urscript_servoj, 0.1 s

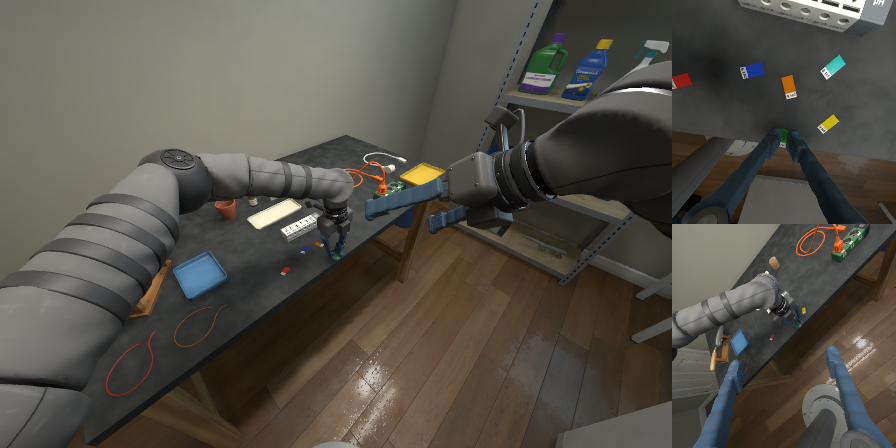R joints 82 50 -47 139 -127 104 45, 420 -93 1185, 47 49 -73, 27 -87 -41, 124. L joints 97 9 -120 68 131 -78 122, 613 38 874, 0 0 -100, 72 -69 0, 9. Camera 104 5 1435, 76 5 -65, 6 -100 0
servoj([1.4289, 0.8660, -0.8160, 2.4295, -2.2147, 1.8176, 0.7938]) # right
rq_move(0) # right
servoj([1.6997, 0.1485, -2.0993, 1.1862, 2.2888, -1.3652, 2.1269]) # left
rq_move(237) # left

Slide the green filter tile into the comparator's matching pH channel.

servoj([1.6929, 0.1454, -2.0992, 1.1777, 2.2940, -1.3695, 2.1221]) # left
rq_move(236) # left
